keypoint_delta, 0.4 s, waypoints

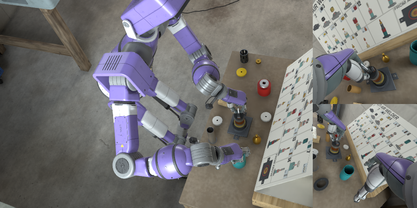R -32 1343 574, 1 100 0, 92 0 40, 96, tips 15 -12 123, 23 101 126, 7 107 126, -10 40 66. L 19 1416 826, 2 100 0, -100 2 9, 0, tips 15 -36 124, 16 -58 125, 6 -45 62, -10 -43 56. Base. Camera 1527, -20 82 53, 97 23 0

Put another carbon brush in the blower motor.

R508512521513501497488501504t500508502i500498500m500492500r500500500 L499500500498500501506500499t500502500i500499500m500500500r500501500 B500499500
